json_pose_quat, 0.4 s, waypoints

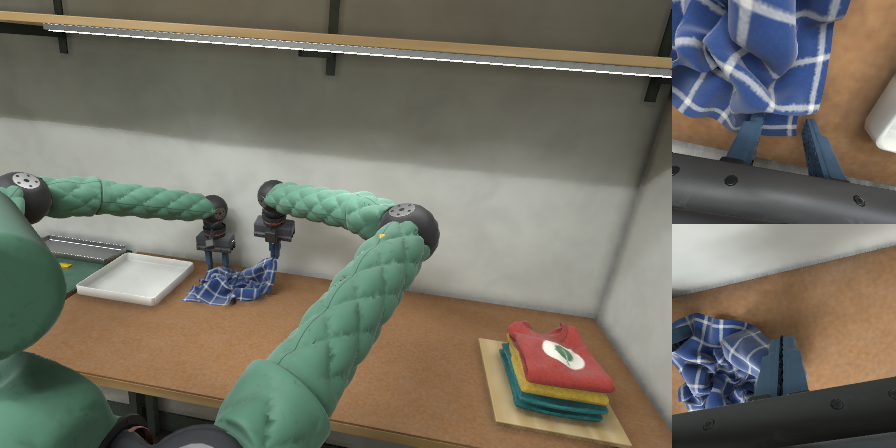R 962 -121 110, 27 2 -96, -4 -100 -3, 2. L 1011 76 13, 9 -3 -100, 5 100 -2, 40. Base. Camera -257 -395 680, 93 7 -35, 11 -99 7
{"right": {"position": [0.962, -0.121, 0.110], "rotation": [0.014, -0.990, 0.024, -0.137], "gripper": 0.002}, "left": {"position": [1.011, 0.076, 0.013], "rotation": [0.045, 0.022, 0.999, -0.013], "gripper": 0.040}, "base": [0.000, 0.000, 0.000]}

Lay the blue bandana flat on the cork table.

{"right": {"gripper": 0.000}, "left": {"position": [1.011, 0.070, 0.011], "gripper": 0.027}}
